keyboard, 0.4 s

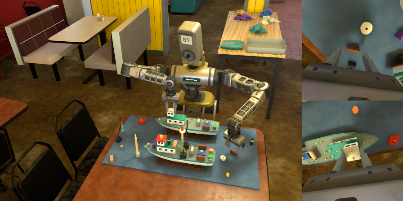R 65 1031 1459, -1 100 -2, -96 -1 27, 41. L 416 1148 1193, 13 99 11, -64 0 77, 64. Base. Camera 1212, -4 55 84, 100 6 0

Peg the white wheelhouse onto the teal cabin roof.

R> f6 x10
